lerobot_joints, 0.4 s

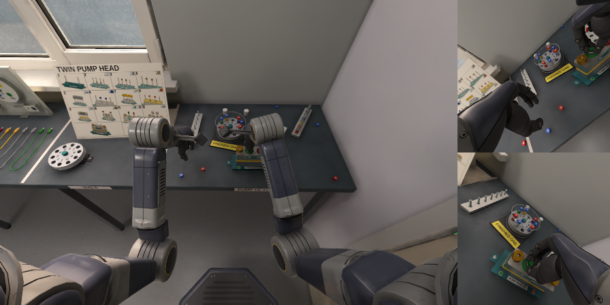R joints -22 29 4 94 -13 -87 15, 546 -76 106, 1 0 -100, 100 -1 1, 6, tips 15 35 124, 24 56 126, 6 55 124, -10 41 61, -21 40 55. L joints -14 25 8 108 -3 -97 -3, 503 141 133, -1 1 -100, -99 13 1, 31, tips 15 -24 124, 24 -70 125, 6 -70 125, -10 -40 66, -22 -39 59. Torso joints 582. Base. Head 0 52. Camera 108 0 637, 61 0 -79, 0 -100 0
{"right_j1.pos": -22.1, "right_j2.pos": 29.5, "right_j3.pos": 4.2, "right_j4.pos": 94.1, "right_j5.pos": -13.0, "right_j6.pos": -87.4, "right_j7.pos": 14.7, "right_grip.pos": 6, "right_thumb_x.pos": 14.6, "right_thumb_y.pos": 34.8, "right_thumb_z.pos": 124.5, "right_index_x.pos": 24.2, "right_index_y.pos": 56.0, "right_index_z.pos": 125.8, "right_middle_x.pos": 6.2, "right_middle_y.pos": 54.8, "right_middle_z.pos": 123.9, "right_ring_x.pos": -10.0, "right_ring_y.pos": 40.9, "right_ring_z.pos": 61.2, "right_little_x.pos": -21.4, "right_little_y.pos": 40.1, "right_little_z.pos": 55.2, "left_j1.pos": -14.4, "left_j2.pos": 25.3, "left_j3.pos": 8.5, "left_j4.pos": 108.0, "left_j5.pos": -2.6, "left_j6.pos": -96.5, "left_j7.pos": -3.4, "left_grip.pos": 32, "left_thumb_x.pos": 15.2, "left_thumb_y.pos": -24.1, "left_thumb_z.pos": 124.4, "left_index_x.pos": 23.9, "left_index_y.pos": -69.7, "left_index_z.pos": 125.4, "left_middle_x.pos": 6.5, "left_middle_y.pos": -69.7, "left_middle_z.pos": 125.0, "left_ring_x.pos": -9.6, "left_ring_y.pos": -40.5, "left_ring_z.pos": 65.9, "left_little_x.pos": -21.5, "left_little_y.pos": -38.8, "left_little_z.pos": 59.4, "t1.pos": 582.3, "forward.pos": 0.0, "left.pos": 0.0, "turn_left.pos": 0.0, "pan.pos": 0.1, "tilt.pos": 51.9}

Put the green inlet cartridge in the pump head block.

{"right_j1.pos": -22.1, "right_j2.pos": 29.4, "right_j3.pos": 4.3, "right_j4.pos": 94.0, "right_j5.pos": -13.0, "right_j6.pos": -87.3, "right_j7.pos": 14.7, "right_grip.pos": 20, "right_thumb_x.pos": 14.6, "right_thumb_y.pos": 31.6, "right_thumb_z.pos": 124.5, "right_index_x.pos": 24.2, "right_index_y.pos": 63.0, "right_index_z.pos": 125.8, "right_middle_x.pos": 6.1, "right_middle_y.pos": 66.9, "right_middle_z.pos": 125.9, "right_ring_x.pos": -10.0, "right_ring_y.pos": 39.9, "right_ring_z.pos": 64.2, "right_little_x.pos": -21.4, "right_little_y.pos": 39.1, "right_little_z.pos": 58.2, "left_j1.pos": -14.4, "left_j2.pos": 25.3, "left_j3.pos": 8.5, "left_j4.pos": 108.0, "left_j5.pos": -2.6, "left_j6.pos": -96.5, "left_j7.pos": -3.4, "left_grip.pos": 32, "left_thumb_x.pos": 15.5, "left_thumb_y.pos": -23.9, "left_thumb_z.pos": 124.2, "left_index_x.pos": 24.0, "left_index_y.pos": -70.0, "left_index_z.pos": 125.7, "left_middle_x.pos": 6.5, "left_middle_y.pos": -69.6, "left_middle_z.pos": 124.9, "left_ring_x.pos": -10.2, "left_ring_y.pos": -39.8, "left_ring_z.pos": 65.6, "left_little_x.pos": -21.3, "left_little_y.pos": -38.8, "left_little_z.pos": 59.4, "t1.pos": 582.3, "forward.pos": 0.0, "left.pos": 0.0, "turn_left.pos": 0.0, "pan.pos": 0.1, "tilt.pos": 51.9}
